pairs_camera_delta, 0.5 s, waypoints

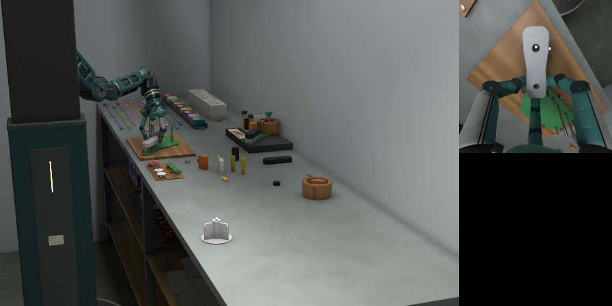R -286 -58 2669, 2 97 25, -60 -19 77, 31, tips 0 -23 152, 23 13 152, -19 11 152. Base. Camera 1526, 0 -96 -27

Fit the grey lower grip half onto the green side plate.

position x=+0 y=+22 z=+6 rotation rx=+0.0 ry=-0.1 rz=+0.5 grip=-15 thumb thumb_x=+1 thumb_y=+17 thumb_z=-7 index index_x=-16 index_y=-19 index_z=-11 middle middle_x=+14 middle_y=-1 middle_z=-5 | base forward=+0 left=+0 turn_left=+0.0
